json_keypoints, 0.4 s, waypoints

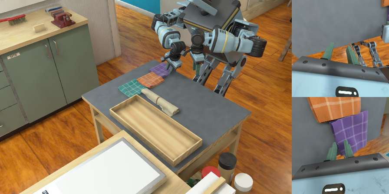R 512 36 882, 0 -38 -93, 1 -93 38, 23. L 522 267 990, 0 0 -100, -51 -86 0, 40. Base. Camera 1586 1162 1890, -48 -62 -62, -76 65 -6
{"right": {"points": [512.5, 81.7, 993.4, 512.3, 56.3, 874.2, 512.6, 16.5, 890.4]}, "left": {"points": [521.8, 267.1, 1110.4, 506.6, 241.1, 990.4, 537.2, 293.1, 990.4]}, "base": [0.0, 0.0, 0.000]}

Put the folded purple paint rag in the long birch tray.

{"right": {"points": [512.4, 93.6, 1005.8, 512.0, 68.6, 886.4, 512.3, 28.7, 902.6]}}
